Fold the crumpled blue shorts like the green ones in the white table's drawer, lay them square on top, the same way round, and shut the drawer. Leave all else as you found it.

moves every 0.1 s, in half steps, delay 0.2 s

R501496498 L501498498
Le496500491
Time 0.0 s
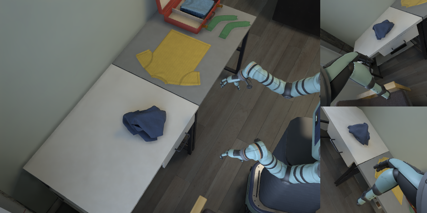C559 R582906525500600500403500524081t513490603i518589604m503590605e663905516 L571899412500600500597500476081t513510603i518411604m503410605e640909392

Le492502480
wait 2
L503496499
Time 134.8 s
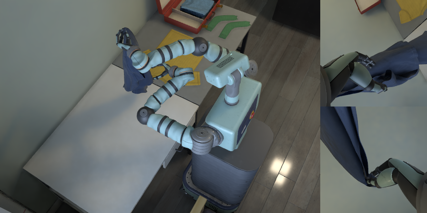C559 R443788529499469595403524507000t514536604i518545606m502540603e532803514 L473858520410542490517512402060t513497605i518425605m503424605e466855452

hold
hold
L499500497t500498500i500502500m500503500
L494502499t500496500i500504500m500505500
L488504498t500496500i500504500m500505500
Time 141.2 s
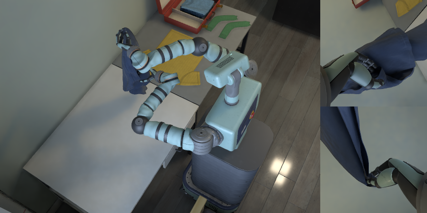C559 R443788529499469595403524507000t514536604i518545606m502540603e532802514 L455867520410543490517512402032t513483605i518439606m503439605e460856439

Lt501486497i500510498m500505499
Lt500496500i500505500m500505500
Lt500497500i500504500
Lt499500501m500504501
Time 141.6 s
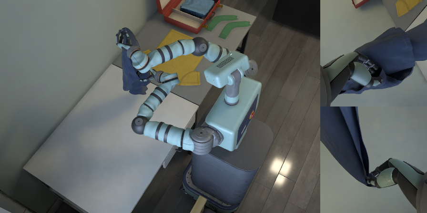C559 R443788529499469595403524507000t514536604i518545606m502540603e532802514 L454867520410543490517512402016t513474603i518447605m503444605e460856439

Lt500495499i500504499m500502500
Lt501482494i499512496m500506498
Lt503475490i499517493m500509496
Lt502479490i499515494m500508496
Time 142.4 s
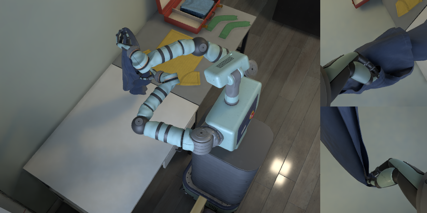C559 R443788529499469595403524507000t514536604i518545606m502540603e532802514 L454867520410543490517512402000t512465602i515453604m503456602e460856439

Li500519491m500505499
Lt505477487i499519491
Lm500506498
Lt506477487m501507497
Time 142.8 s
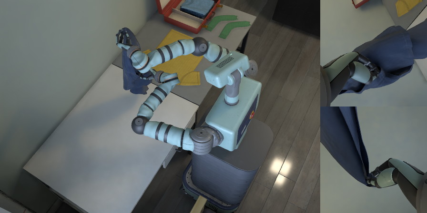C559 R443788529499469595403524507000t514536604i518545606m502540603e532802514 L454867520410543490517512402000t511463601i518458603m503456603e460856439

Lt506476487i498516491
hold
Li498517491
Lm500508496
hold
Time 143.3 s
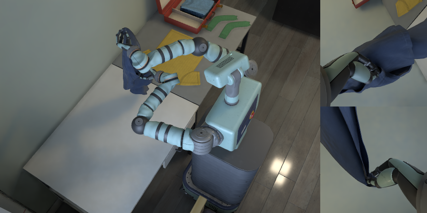C559 R443788529499469595403524507000t514536604i518545606m502540603e532802514 L454867520410543490517512402000t511462602i518458604m504456603e460856439

Lt506475486
hold
Li498517491
Li498518490m502509496
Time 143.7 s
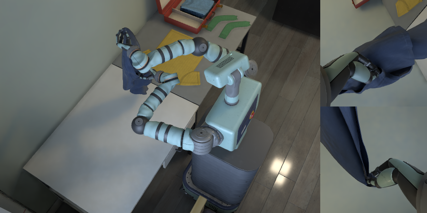C559 R443788529499469595403524507000t514536604i518545606m502540603e532802514 L454867520410543490517512402000t510462602i518459604m502456603e460856439

hold
Lt506474485
hold
hold
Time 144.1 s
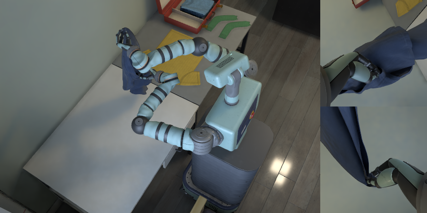C559 R443788529499469595403524507000t514536604i518545606m502540603e532802514 L454867520410543490517512402000t511463602i518459604m504456604e460856439

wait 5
Lt506476486i498516491m500508496
Lt504487494i499507496m500502499
Lt502505501i500493501m500493501
Lt502514502i500487501m501489501
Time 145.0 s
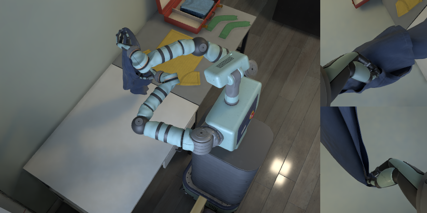C559 R443788529499469595403524507000t514536604i518545606m502540603e532802514 L454867520410543490517512402000t511462602i518459604m503456604e460856439

Lt503516502i500485501m501489501
hold
Lt500504500i500496500m500498500
hold
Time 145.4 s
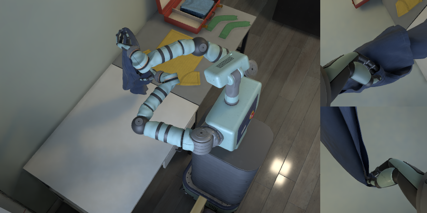C559 R443788529499469595403524507000t514536604i518545606m502540603e532802514 L454867520410543490517512402017t513475604i518446605m504445605e460856439

L503498499i500501500
L498500499
L496500500
L496500500
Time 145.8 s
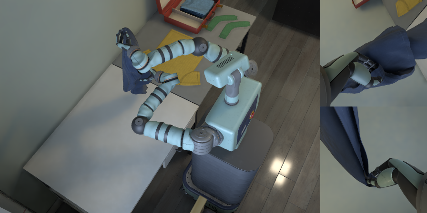C559 R443788529499469595403524507000t514536604i518545606m502540603e532802514 L454867520410542490517513402020t513477604i518445605m504444605e460856439

L496500498
L496500498
L496500498
hold
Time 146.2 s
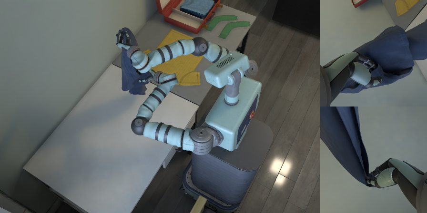C559 R443788529499469595403524507000t514536604i518545606m502540603e532802514 L452868519410543490517512402020t513477604i518445605m504444605e459856438

hold
Lm500501500
Lt500497500i500504500m500504500
Lm500504500
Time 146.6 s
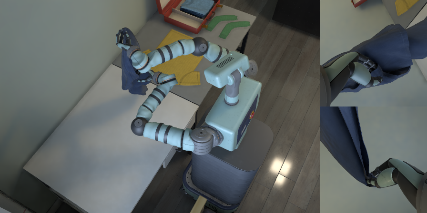C559 R443788529499469595403524507000t514536604i518545606m502540603e532802514 L452868519410543490517513402020t513477604i518445605m504444605e459856437

Lt500497500i500504500m500504500
Lt500497500i500504500m500504500
Li500504500m500504500
Lt500497500i500504500m500504500
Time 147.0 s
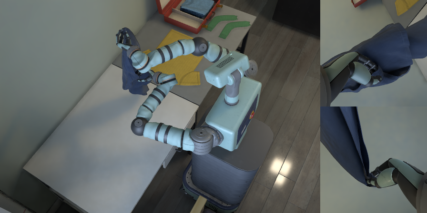C559 R443788529499469595403524507000t514536604i518545606m502540603e532802514 L452868519410543490517512402011t513473604i518449605m504450605e459856437

Li500504500m500505500
Lt500497500i500504500m500505500
Lt500497500i500505500m500505500
Lt500497501i500505500m500505500
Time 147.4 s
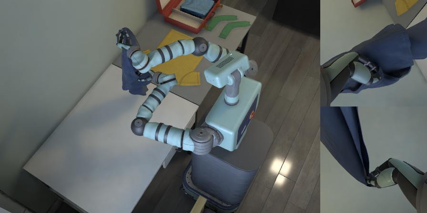C559 R443788529499469595403524507000t514536604i518545606m502540603e532802514 L452868519410543490517512402003t513470604i518454605m504455605e459856437

Lt500497500i500505499m500505500
Lt500495500i500506498m500504500
Lt500493499
Lt500495499i499503499m500502499
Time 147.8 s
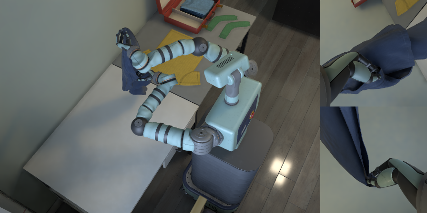C559 R443788529499469595403524507000t514536604i518545606m502540603e532802514 L452868519410543490517512402000t513470605i518458605m503460606e459856437

Lt501481493i498512495m501507496
Lt503470485i497520490m501512493
Lt504465480i496523487m501513492
Lt504466481
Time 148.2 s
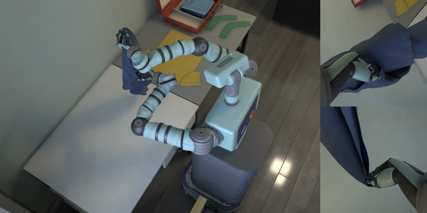C559 R443788529499469595403524507000t514536604i518545606m502540603e532802514 L452868519410543490517512402000t513467605i519460605m504461606e459856437

hold
hold
hold
hold
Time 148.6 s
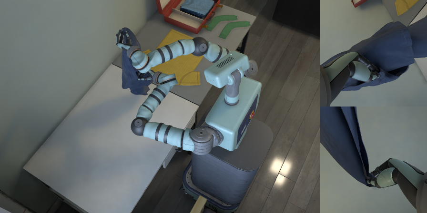C559 R443788529499469595403524507000t514536604i518545606m502540603e532802514 L452868519410543490517513402000t512465604i518460605m503462605e459856437

hold
hold
hold
hold
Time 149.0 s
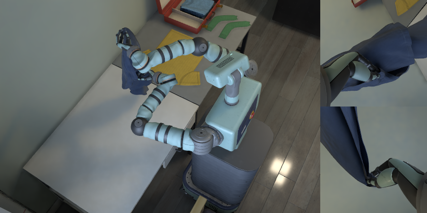C559 R443788529499469595403524507000t514536604i518545606m502540603e532802514 L452868519410543490517513402000t512465604i518460605m503462605e459856437

hold
hold
hold
hold
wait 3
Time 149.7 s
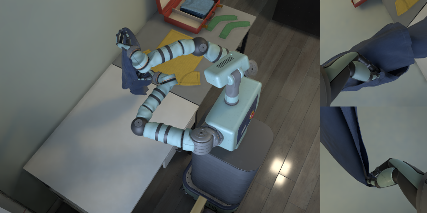C559 R443788529499469595403524507000t514536604i518545606m502540603e532802514 L452868519410543490517513402000t512465604i518461605m503462605e459856437

hold
hold
hold
hold
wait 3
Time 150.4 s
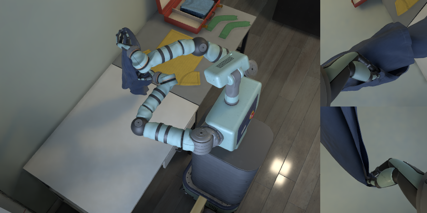C559 R443788529499469595403524507000t514536604i518545606m502540603e532802514 L452868519410543490517512402000t512465604i518461604m503462605e459856437

hold
hold
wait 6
R506498501495498504500 L498496490
R506498501492498507500 L491494479503502499500e491490470
